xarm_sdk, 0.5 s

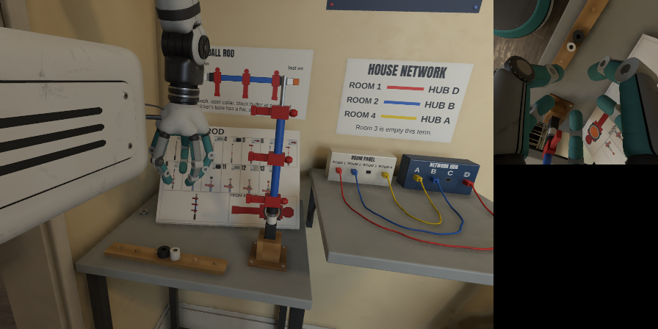R 493 61 218, -1 6 -100, 97 -25 -2, 54, tips 0 -35 146, 34 -11 146, 21 28 146, -21 29 146, -34 -11 146. Base. Camera 15 -215 422, 92 25 -31, 28 -96 5
arm.set_servo_cartesian([493.2, 61.3, 217.8, -178.6, -3.4, 75.3])
arm.set_gripper_position(292)
arm.move_thumb(0.0, -34.8, 146.3)
arm.move_index(33.8, -10.9, 146.4)
arm.move_middle(20.7, 28.5, 146.4)
arm.move_ring(-20.6, 28.9, 146.4)
arm.move_little(-33.8, -10.8, 146.5)
base.move(0.0, 0.0, 0.0)

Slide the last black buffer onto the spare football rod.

arm.set_servo_cartesian([477.8, 102.5, 115.5, -178.6, -3.4, 74.7])
arm.set_gripper_position(293)
arm.move_thumb(0.0, -34.9, 146.3)
arm.move_index(33.7, -10.8, 146.5)
arm.move_middle(21.0, 28.7, 146.4)
arm.move_ring(-20.4, 28.8, 146.5)
arm.move_little(-33.9, -11.3, 146.6)
base.move(-0.1, 0.0, 0.0)
